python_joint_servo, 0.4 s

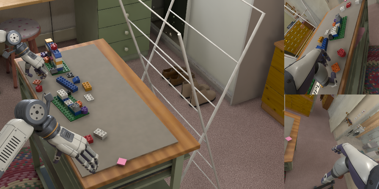R joints 94 31 -69 94 -117 94 -122, 616 -107 295, 0 0 -100, 100 0 0, 96, tips 15 -12 123, 21 106 124, 4 106 125, -13 107 122, -28 104 102. L joints 88 125 -108 96 122 -44 -57, 247 647 33, 0 0 -100, -99 17 0, 26, tips 16 -19 106, 16 -75 107, 6 -44 74, -10 -40 66, -21 -39 60. Torso joints 695. Base. Camera 855 -947 1214, -5 79 -61, 100 9 4
right.servo_j([1.648, 0.535, -1.212, 1.645, -2.049, 1.644, -2.137])
right.gripper.move(0.096)
right.move_thumb(0.015, -0.012, 0.123)
right.move_index(0.021, 0.106, 0.124)
right.move_middle(0.004, 0.106, 0.125)
right.move_ring(-0.013, 0.107, 0.122)
right.move_little(-0.028, 0.104, 0.102)
left.servo_j([1.533, 2.176, -1.884, 1.670, 2.129, -0.775, -1.000])
left.gripper.move(0.026)
left.move_thumb(0.016, -0.019, 0.106)
left.move_index(0.016, -0.075, 0.107)
left.move_middle(0.006, -0.044, 0.074)
left.move_ring(-0.010, -0.040, 0.066)
left.move_little(-0.021, -0.039, 0.060)
torso.move(0.695)
base.move(0.000, 0.000, 0.000)

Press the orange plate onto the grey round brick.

left.servo_j([1.550, 2.167, -1.923, 1.658, 2.133, -0.755, -1.018])
left.move_thumb(0.016, -0.018, 0.106)
